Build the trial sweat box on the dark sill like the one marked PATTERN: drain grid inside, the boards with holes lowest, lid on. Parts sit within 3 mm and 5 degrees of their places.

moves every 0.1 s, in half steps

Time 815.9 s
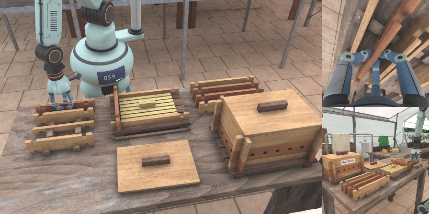C540 R394678464499600500519500402014t500482647i511508645m489508645e413535495

R502446501i499495499m501494499
R508430500500502500500
R525420501500508500500
R545420502500516500500i500494498m500494498
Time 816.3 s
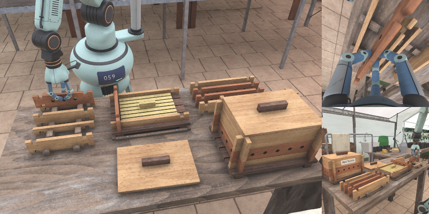C540 R396662464499600499516499401014t500482647i511508645m489507646e418526507

R569438505501524498500
R585460507501530498500i501495499
R592480505502534499500
R593496507503536497500
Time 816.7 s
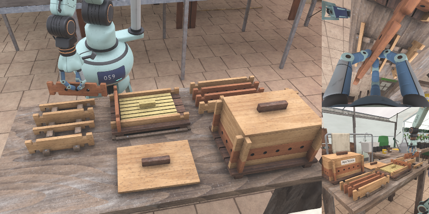C540 R414652465499600500494500400014t500481647i512507645m489507645e427521518

R593502507501536496500
R594502505501536498500
R592502505501534498500t500509496m499495499
R592502505501536498500
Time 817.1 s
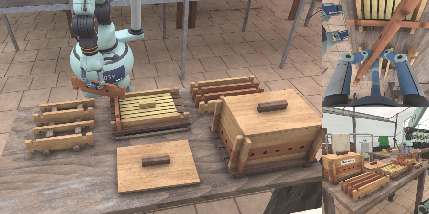C540 R435653467500600500468500405014t500481647i512507645m489507645e432521520

R592500505501536496500
R592500505501536496500
R588502506501536498500
R590504506501536498500
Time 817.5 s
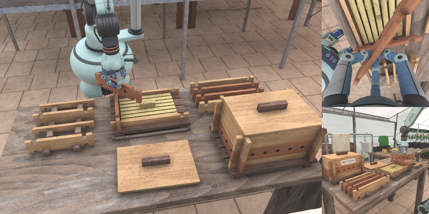C540 R454652468501600500443501418014t500482647i512507645m489507645e437521519

R592502507501536496500
R590502506501536496500
R592502505501536498500
R592502505501536498500
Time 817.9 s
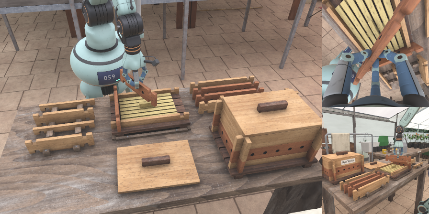C540 R472653469502600500425501434014t500482647i512507645m489507645e444524517

R593500507501536496500
R593500507501536496500
R594502505501536498500
R596502506501536498500
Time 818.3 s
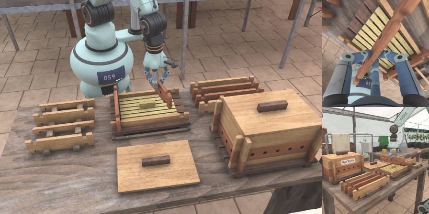C540 R496653471503600500408503460014t500482647i512507645m489507645e453527515

R590508506501532498500
R579518506501528498500
R551532504501520498500
R525540501501510498500
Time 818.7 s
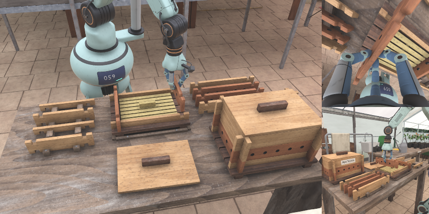C540 R512656472503600499402503479014t500482647i512507645m489507645e463533512

R508528500
hold
hold
hold
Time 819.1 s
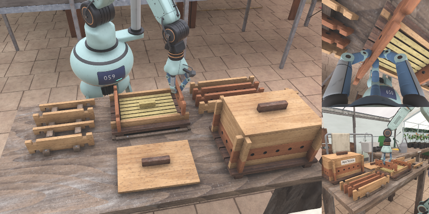C540 R513661472504600500402504481014t500482647i512507645m489507645e465535510

hold
hold
hold
R499510498501500498500
R499522498
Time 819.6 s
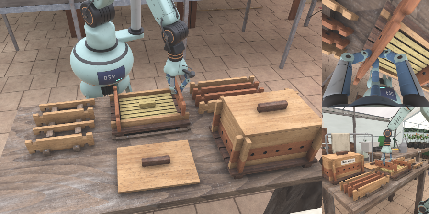C540 R513662472505600500402505481014t500482647i512507645m489507645e465535510

R499528498501498498500
R500532500
R500532500498500499500
R500528500
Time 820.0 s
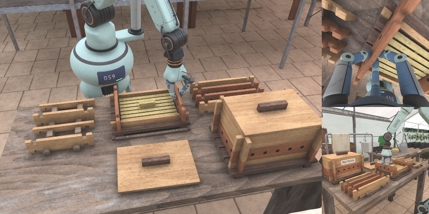C540 R513668471505600500402505481014t500482647i512507645m489507645e467538507

R499522502
R500516500
hold
R500502500
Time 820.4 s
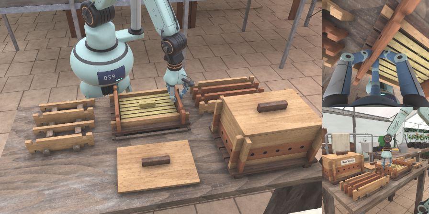C540 R513672471506600499402505481014t500482647i512507645m489507645e469540505

hold
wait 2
Rt500505498i500498500m500498500
R500494500t500501500i499500500m501500500
R500472500t500498500i502501500m498501500
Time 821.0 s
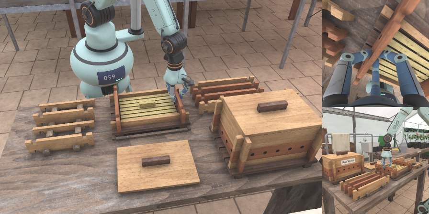C540 R513671472505600499402505481015t500481647i512508645m489508645e469540506

R501450502500498500500t500496500i504502500m496502500
R513436506500490500500t500490499i512505500m488506500
R526440511500482500500t500482499i519510501m480510501
R541464518499472502500t500485500
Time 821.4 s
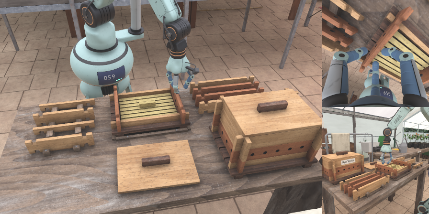C540 R517658473506600499404505471045t500467646i525515646m475515646e465535511

R550490520499466502500i511506501
R552506521499464502500t500498500
R552508521500462500500m498501500
R552508523500462500500
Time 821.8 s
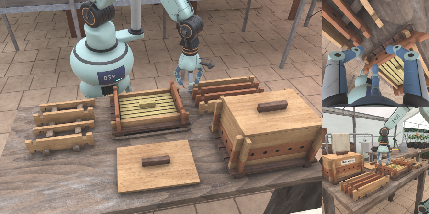C540 R527659478504600500414504448059t500462647i532518647m468518646e471537512

R550508522500462500500
R548508520498462499500
R548508520498462499500
R548508522500464500500
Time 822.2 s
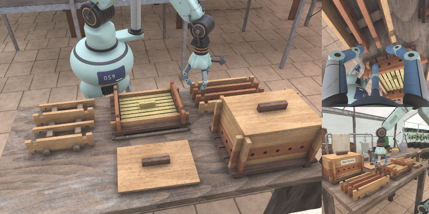C540 R538660482503600500433502426059t500462646i532519647m467519646e477541513

R548508522499462502500
R548506520498462499500
R548508520498464499500
R548508522500464500500
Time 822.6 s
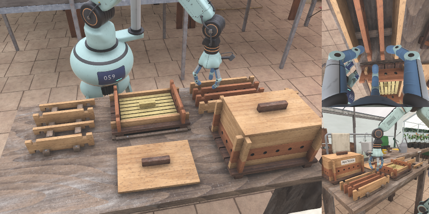C540 R550662487502600500459501409059t500462646i532519647m467519646e484547515

R548508522500462500500
R550508522500462500500
R550508520498462501500
R550508520498462499500
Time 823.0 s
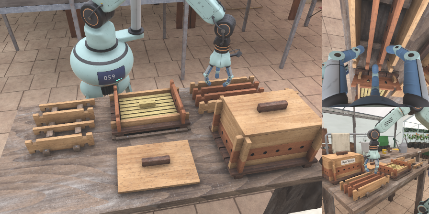C540 R560664492501600500484500401059t500462646i532519647m467519646e491553517

R550508522500464500500
R548508522500466500500
R545510519498468499500
R537520515498474499500
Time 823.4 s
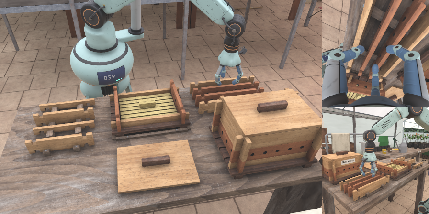C540 R572666497501600499513499401059t500462646i532519647m467519646e498560519

R525528509500484500500
R513522506500492500500
hold
hold
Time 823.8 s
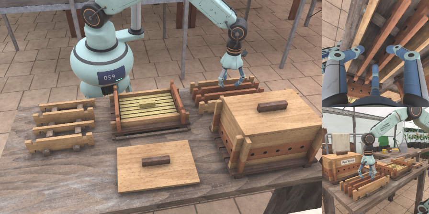C540 R574670498500600499519499402059t500462646i532519647m467519646e501565520

hold
hold
R500520500t500506500i495497500m505497500
R498540499t500512500i490494500m510494500
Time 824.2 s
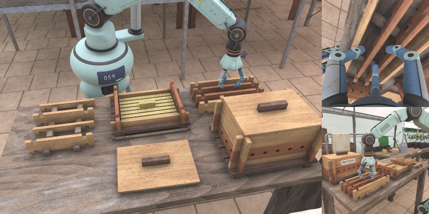C540 R574673498501600499519499402053t500465647i530517647m470517646e501565520

R498540499t500512500i490494500m510494500
R500528500t500512500i489494500m510494500
R500514500t500512500i489494500m510494500
Rt500511500i490494500m510494500
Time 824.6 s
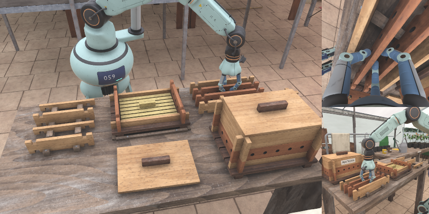C540 R574678497501600499519499402024t500481647i517510647m482510647e503569519

Rt500503499i496498498m504498499
Rt500505497i494496496m506497496
Rt500506496i494495496m505496496
Rt500508497m505496498
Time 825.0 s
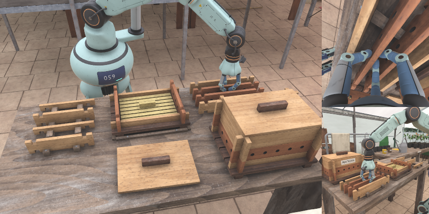C540 R574678497501600499519499402016t500482646i512509645m487509644e503569519

Rm503496499
R500496500i498496499m502496499
R500484500i498495499m501495499
R500466500
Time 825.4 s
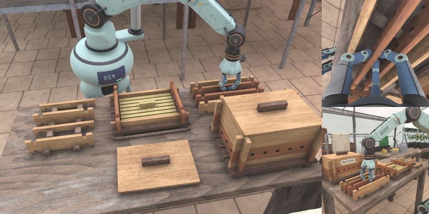C540 R574677497501600499519499402015t500483646i512509645m487509645e502568519

R498446499
R494430500
R480420498i500494499
R460418495
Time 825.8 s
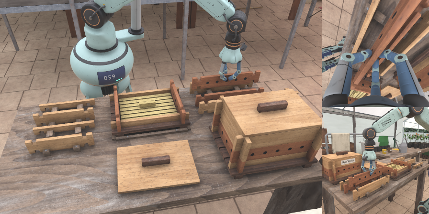C540 R572662497501600499519499402015t500482647i512508645m487508645e498559520

R436432492502500501500
R417452491m500495499
R406474488
R401488489
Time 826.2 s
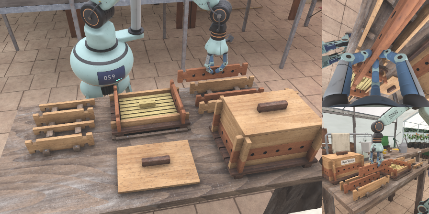C540 R552651495501600499519499402016t500482647i512508646m487508645e484543520

R397496488501500502500
R397498488
R397498488
R397496488502500501500
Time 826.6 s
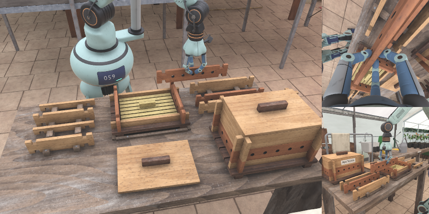C540 R529651493501600500519500402016t500482647i512508646m487508645e470533520

R399496489
R401498489501500502500
R401498489
R399496489501500502500
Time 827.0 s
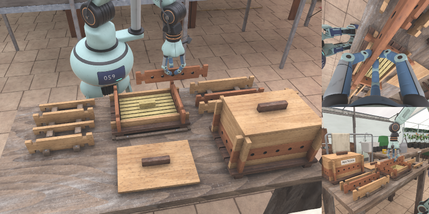C540 R507651490501600501519501402016t500482647i512508646m487508645e457526522

R399496489
R399498489502502501500
R408498489
R420500490501500502500
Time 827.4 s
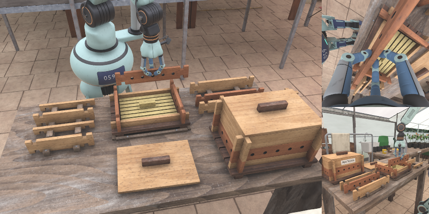C540 R486650488501600503518502402016t500482647i512508646m487508645e446521525

R440512494
R462524496
R484518498
R496506499
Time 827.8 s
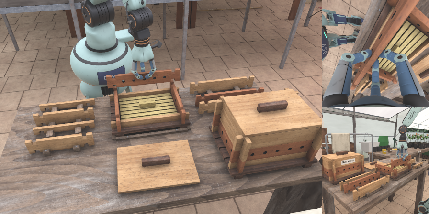C540 R479654487500600503519503402016t500482647i512508646m487508645e444521524

hold
hold
hold
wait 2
R500506500
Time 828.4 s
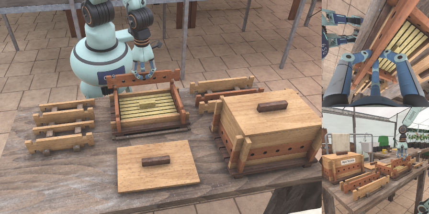C540 R479654487500600503519503402016t500482647i512508646m487508645e444521524

R500516500498502499500
R498524499
R498530501
R499532502
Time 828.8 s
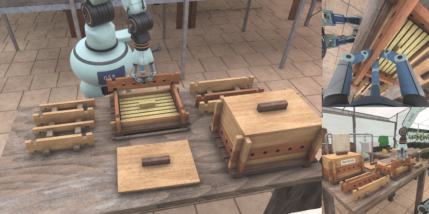C540 R479659487500600502518502402016t500482647i512508646m487508645e447523520

R500528500
R500522500
R500514500
R500508500
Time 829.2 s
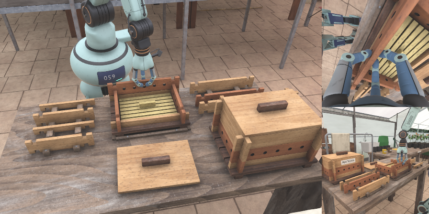C540 R479664487500600502518502402016t500482647i512508646m487508645e450525517

hold
hold
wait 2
R500482500
R500464500
